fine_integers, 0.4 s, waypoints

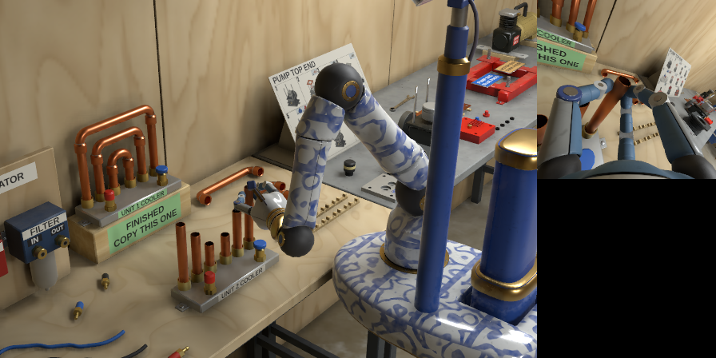R 397 177 173, 87 -48 -8, -48 -88 2, 11, tips 0 -29 146, 4 3 146, -6 3 146. Base. Camera -665 1375 1053, 57 -67 -47, -76 -65 0
39688,17703,17264,20177,-4897,18591,1069,0,-2871,14595,421,295,14648,-556,271,14579,0,0,0

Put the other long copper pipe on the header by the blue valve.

38900,18165,17753,20182,-4886,18581,1495,0,-3150,14623,623,457,14673,-764,441,14605,1,12,0
